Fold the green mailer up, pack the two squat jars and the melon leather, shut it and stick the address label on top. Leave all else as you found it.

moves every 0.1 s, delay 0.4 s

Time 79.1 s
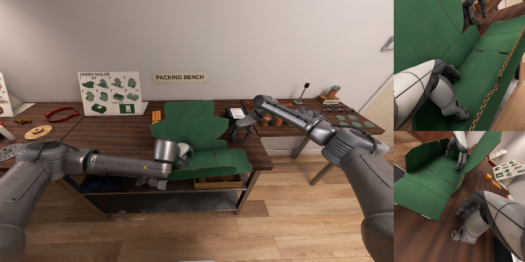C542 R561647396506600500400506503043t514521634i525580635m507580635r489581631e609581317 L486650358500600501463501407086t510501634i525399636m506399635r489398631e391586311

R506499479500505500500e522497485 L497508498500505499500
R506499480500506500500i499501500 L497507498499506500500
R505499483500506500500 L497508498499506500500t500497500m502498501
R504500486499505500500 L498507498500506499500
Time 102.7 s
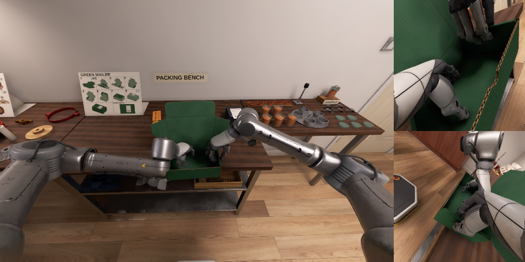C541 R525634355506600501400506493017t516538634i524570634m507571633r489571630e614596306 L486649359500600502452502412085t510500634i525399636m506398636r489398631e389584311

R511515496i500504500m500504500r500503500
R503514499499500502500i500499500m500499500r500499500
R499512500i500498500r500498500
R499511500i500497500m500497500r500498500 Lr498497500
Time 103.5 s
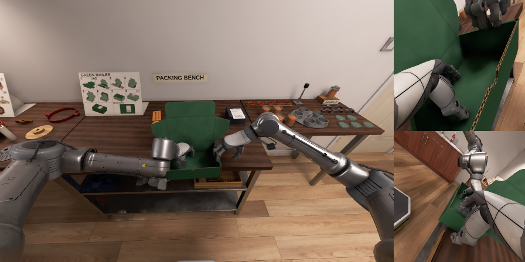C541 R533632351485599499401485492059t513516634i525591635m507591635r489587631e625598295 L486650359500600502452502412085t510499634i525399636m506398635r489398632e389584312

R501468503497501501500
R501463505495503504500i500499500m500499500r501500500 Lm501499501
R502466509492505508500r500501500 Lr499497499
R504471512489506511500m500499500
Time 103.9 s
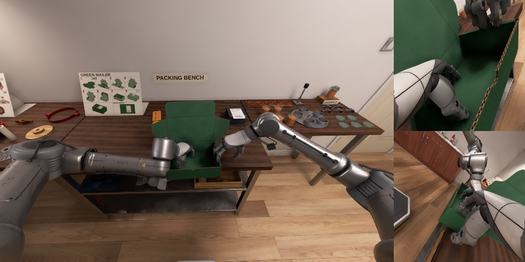C541 R533630351485599499401485493057t513516634i525589635m507589636r489587631e625598295 L486650359500600502452501412085t510500634i525399636m506398635r489398632e389584312

R504473513488507512500i500499500
R504474513488507512500
R504475513488507513500 Lr499496500
R504475513488508513500
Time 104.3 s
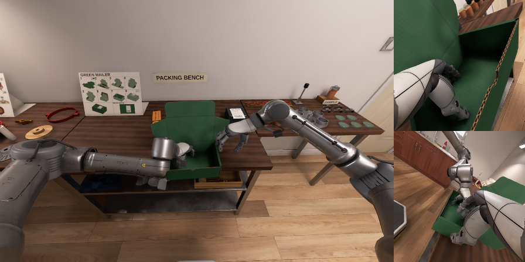C541 R534616354477597491403477499055t513516634i525587635m507587636r489586631e626592297 L486650359500600501452501412085t510500634i525399636m506398635r489398631e389584312

R504475513487508513500
R504475513488507512500
R503476514488507512500
R503478515488507513500
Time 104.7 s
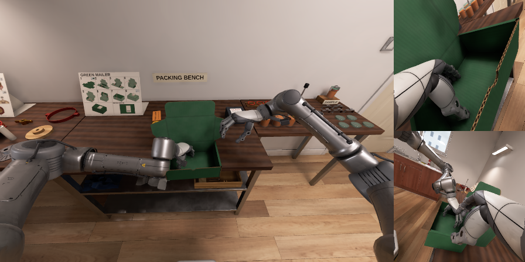C541 R536604359458588478410460515054t513516634i525586635m507586635r489586631e625592298 L486650359500600501452501412085t510500634i525399636m507398635r489398631e389584311

R502483519488508513500 Lm500499502r498496499
R501488524488508513500
R501492527488507512500
R501495528488507512500
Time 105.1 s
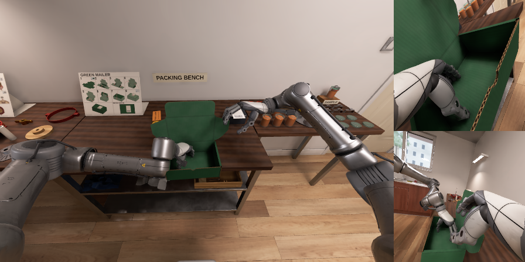C541 R537593364440574469420449532054t513516634i525586635m507586635r489586631e624593299 L486650359500600501452501412085t510500634i525399636m507398635r489398632e389584311

R501496528488508513500e487506509
R500496526489507512500
R499498516493505507500
R499499506
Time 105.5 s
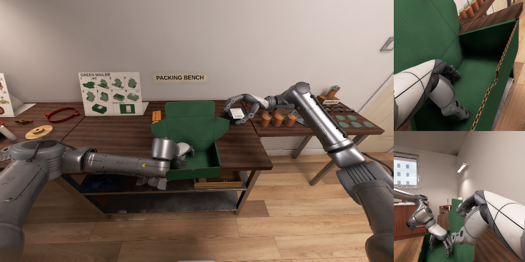C541 R537587374424555465435443550054t513516634i525586635m507586635r489586631e620596301 L486650359500600502452501412085t510500634i525399636m506398635r488398631e389584311

Lm501499501r499495499
hold
R496500500
R481500499
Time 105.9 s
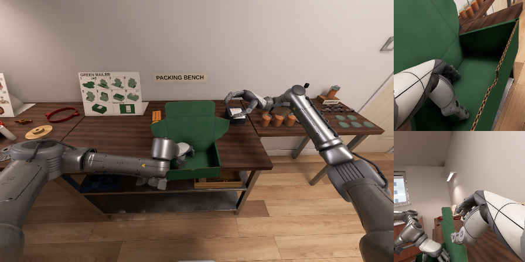C541 R537586383415539465448442563054t513516634i525586635m507586635r489586631e615598304 L486650359500600502452502412085t510500634i525399636m506398635r488398631e389584311

R465500498499500500500
R456500498 Lt499504499
R457500498 Lr499495499
R465500497502500500500e487502509
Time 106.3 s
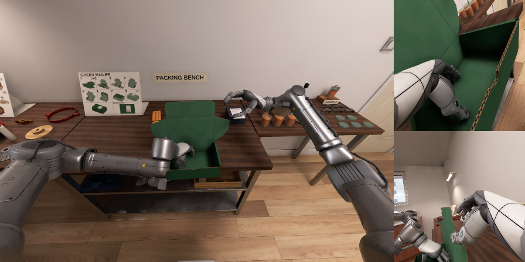C541 R536586383415539465448442563054t513516634i525586635m507586635r489586631e615598304 L485650359500600502452501412085t510500634i525399636m507398635r489398631e388584311

R475501497507500499500
R487501498512501499500 Lt499503500
R495501498516501498500
R499501498518501498500
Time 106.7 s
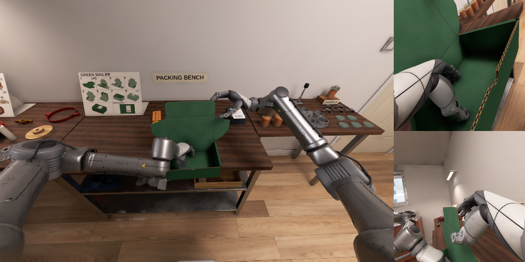C541 R519586382415539465447443563054t513516634i525586635m507586635r489587631e610600307 L486650359500600502452501412085t510500633i525399636m507398635r489398631e389584311

R499502498518501498500 Lt500503500
R498503497517500498500 Lr498495499
R498502497519500498500
R498500494524501498500e499507495
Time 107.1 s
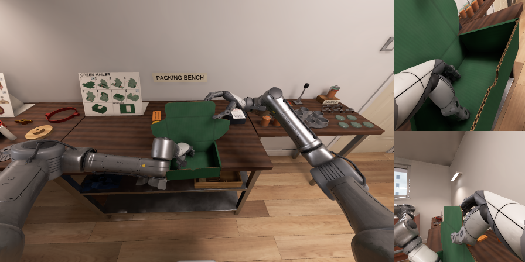C541 R515586381416547474447433551054t513516634i525586635m507586635r489587631e607602308 L486650359500600502452501412085t510500634i525399636m507398635r489398631e389584311

R498501490529501497500e501509492 Lm500500502
R498502488532501497500e500513490
R498503489533501496500
R497504490533500496500i501498500
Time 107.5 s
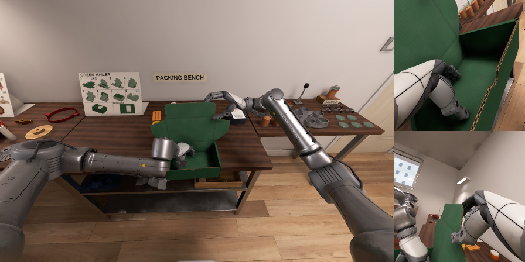C541 R514587381417554489445422531054t513516634i525586635m507586635r489587631e606605307 L486650359500600502452501412085t510499634i525399636m507398635r489398631e389584311

R497506490533500496500i502498500
R497507490533500496500t500499501
R497509490533500496500
R496511491533501496500i502499501e495516487 Lm501500501
